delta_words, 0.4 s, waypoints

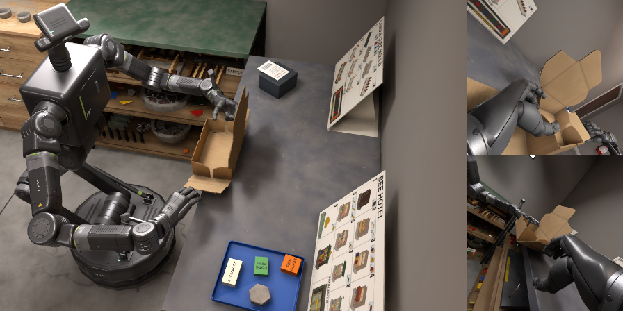R -177 1188 841, 31 80 51, 41 -60 69, 58, tips 15 10 124, 21 83 125, 4 83 125, -12 84 122, -28 86 109. L -52 1176 1223, -18 -5 -98, -98 2 18, 40, tips 20 -9 125, 16 -85 126, 6 -44 73, -9 -41 65, -21 -39 58. Base. Camera 1250, -1 75 66, 100 2 0

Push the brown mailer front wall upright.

R right 1 down 1 away 2t500500500i500500500m500500500r500500500l500500500 L down 4 tipaway 0 open 1t496501500i499500500m500500499r500500500l499500499 B500500500
